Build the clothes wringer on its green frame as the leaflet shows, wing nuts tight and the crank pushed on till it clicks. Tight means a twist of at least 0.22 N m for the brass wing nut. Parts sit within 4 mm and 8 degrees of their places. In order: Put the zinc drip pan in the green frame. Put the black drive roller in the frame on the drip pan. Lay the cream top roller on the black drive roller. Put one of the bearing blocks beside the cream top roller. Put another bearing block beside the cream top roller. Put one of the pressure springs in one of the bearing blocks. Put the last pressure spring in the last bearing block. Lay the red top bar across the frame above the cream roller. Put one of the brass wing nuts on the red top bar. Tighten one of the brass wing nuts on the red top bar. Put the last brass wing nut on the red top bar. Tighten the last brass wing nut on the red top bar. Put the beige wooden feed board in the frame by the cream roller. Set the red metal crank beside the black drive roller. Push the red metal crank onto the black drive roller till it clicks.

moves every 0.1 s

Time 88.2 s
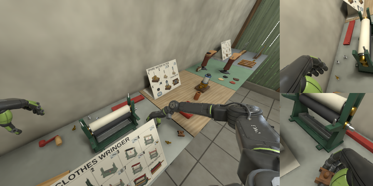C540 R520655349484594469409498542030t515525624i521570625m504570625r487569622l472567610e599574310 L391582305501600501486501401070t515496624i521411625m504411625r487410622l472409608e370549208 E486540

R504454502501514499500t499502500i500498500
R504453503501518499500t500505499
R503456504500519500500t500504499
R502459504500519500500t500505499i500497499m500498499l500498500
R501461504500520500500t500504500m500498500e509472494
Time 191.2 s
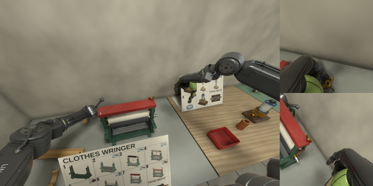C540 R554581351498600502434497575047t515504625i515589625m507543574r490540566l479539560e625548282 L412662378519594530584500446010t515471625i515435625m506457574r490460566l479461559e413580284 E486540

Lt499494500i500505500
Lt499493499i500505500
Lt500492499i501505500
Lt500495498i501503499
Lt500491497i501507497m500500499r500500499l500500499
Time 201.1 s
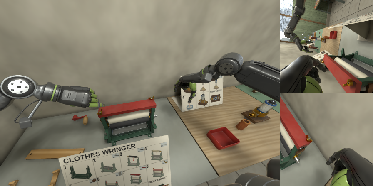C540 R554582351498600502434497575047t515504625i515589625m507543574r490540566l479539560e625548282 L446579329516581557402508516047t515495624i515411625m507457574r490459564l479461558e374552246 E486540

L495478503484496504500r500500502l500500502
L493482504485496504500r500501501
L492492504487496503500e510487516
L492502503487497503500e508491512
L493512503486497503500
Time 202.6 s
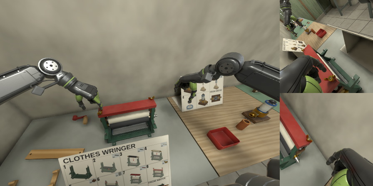C540 R554581351498600502434497575047t515504625i515589625m507543574r490540566l479539560e626548281 L441589330500600500400500498047t515495624i515411625m507457574r490460566l479461560e386547266 E486540

hold
L499504499
L499509499
L500511499e500503500
L500510499
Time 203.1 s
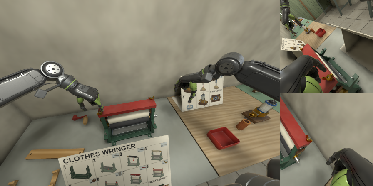C540 R554581351498600502434497575047t515504625i515589625m507543574r490540566l479539560e626548281 L441593330500600500400500498047t515495624i515411625m507457574r490460566l479461560e386548266 E486540

L499508499
L499508498
L497504495
L496501492
L494499492
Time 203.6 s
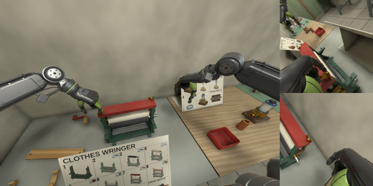C540 R554581351498600502434497575047t515504625i515589625m507543574r490540566l479539560e625548281 L441596329500600500400500498047t515495624i515411625m507457574r490460566l479461560e384549264 E486540

L493498493
L492498494
L492499496
L490499499
L488499501
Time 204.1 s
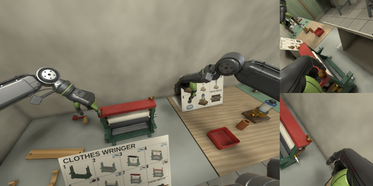C540 R554581351498600502434497575047t515504625i515589625m507543574r490540566l479539560e625548281 L437596327500600500400500498048t515495624i515408625m507457574r490460566l479461560e383550262 E486540

L488499504
L489499507i500505501
L492499511i500506501
L496499513i499507501
L501499512
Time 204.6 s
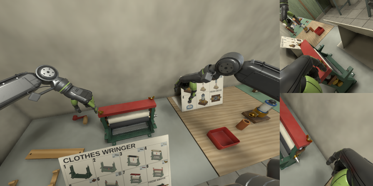C540 R554581351498600502434497575047t515504625i515589625m507543574r490540566l479539560e625548282 L432596332500600500400500498047t515495624i516411626m507457574r490460566l479461560e384550265 E486540

L505499511i498503500
L509498509e509497511
L512498506i498499499e507496507
L513498501i498497499
L513499497i499495499
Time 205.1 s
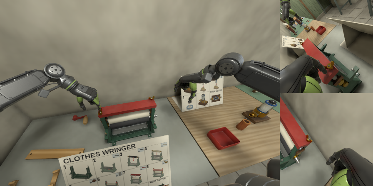C540 R554582351498600502434497575047t515504625i515589625m507543574r490540566l479539560e626549281 L436597336500600500400500498044t515495624i515417626m507457574r490460566l479461560e388550269 E486540

L511499493i499493500
L509499489i500492500
L506499486i500492500
L503499485i501494499
L498499485i502496499
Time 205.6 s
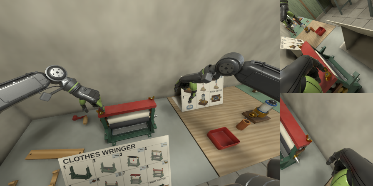C540 R554582350498600502434497575047t515504625i515589625m507543574r490540566l479539560e626548281 L441597331500600500400500497048t515495624i513409625m507457574r490460566l479461560e386550266 E486540

L494498486
L490498489
L487499493i502502501
L486499497i502504501
L486499500i502506501
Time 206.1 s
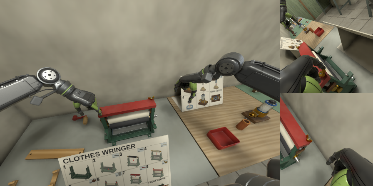C540 R554581351498600502434497575047t515504625i515589625m507543574r490540566l479539560e625548281 L437597327500600500400500497050t515495624i515404624m507457574r490460566l479461560e382550262 E486540

L487499504i501508501
L489499507i501509501
L493499511i500509501e506497507
L497499512i499508501
L501499512
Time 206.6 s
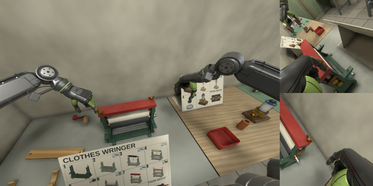C540 R554581351498600501434497575047t515504625i515589625m507543574r490540566l479539560e625548282 L432596332500600500400500498046t515495624i517413626m507457574r490460566l479461560e384549264 E486540

L505498511i498503500
L508499509i497500500
L511499505i497498500
L513499501i498496500
L513499497i498495499
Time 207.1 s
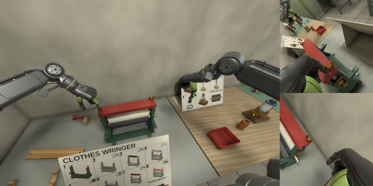C540 R554581351498600502434497575047t515504625i515589625m507543574r490540566l479539560e626548281 L437596336500600500400500498044t515495624i515417626m507457574r490460566l479461560e388549269 E486540

L512499493i499494499
L510499490i499492499
L506498487i500492499
L502498485i501493499
L498498485
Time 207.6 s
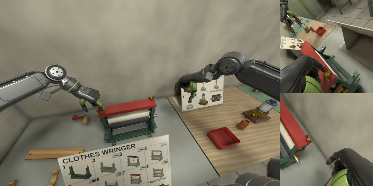C540 R554581350498600502434497575047t515504625i515589625m507543574r490540566l479539560e626548281 L441596332500600500400500497047t515495624i513410625m507457574r490460566l479461560e386549266 E486540

L494499486i503498500
L490499489
L487499492i503502501
L486499496i502504501e496498494
L486499500i502506501
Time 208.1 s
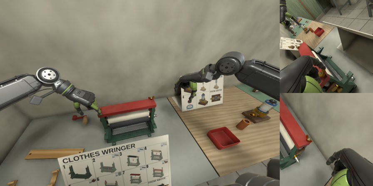C540 R554581351498600502434497575047t515504625i515589625m507543574r490540566l479539560e625548281 L437596327500600500400500497050t515495624i515404624m507457574r490460566l479461560e382549262 E486540

L487499504i501507501
L489499508i500508501
L493499510i499509501
L497499512i499509501
L501499512i498506500
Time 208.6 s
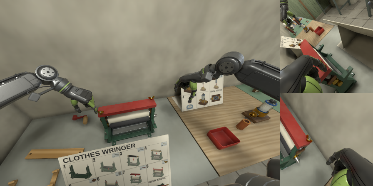C540 R554581351498600502434497575047t515504625i515589625m507543574r490540566l479539560e625548282 L432596332500600500400500498046t515495624i517412626m507457574r490460566l479461560e384549264 E486540

L504499511i498503500
L504499506i498500500
Li498498500
L500498499i498496500
Li498495499
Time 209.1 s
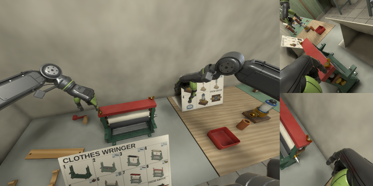C540 R554581351498600502434497575047t515504625i515589625m507543574r490540566l479539560e625548281 L434596335500600500400500498044t515495624i515416626m507457574r490460566l479461560e386550267 E486540

L501498500i499495499
L505499502i499495499
L510499503i499494500
L513498501
L513498497i500495499
